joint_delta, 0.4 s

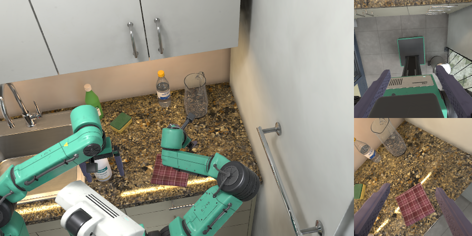R joints -20 126 15 126 67 -56 -55, 537 -319 1236, 59 -28 -76, -73 -58 -36, 80. L joints 157 8 -88 78 156 -110 84, 268 -45 1475, 0 0 -100, 0 -100 0, 80. Torso joints 931. Camera -402 -188 2433, 65 -7 -76, -19 -98 -7

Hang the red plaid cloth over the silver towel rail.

R311555475394197651434500 L501500500501501500501500
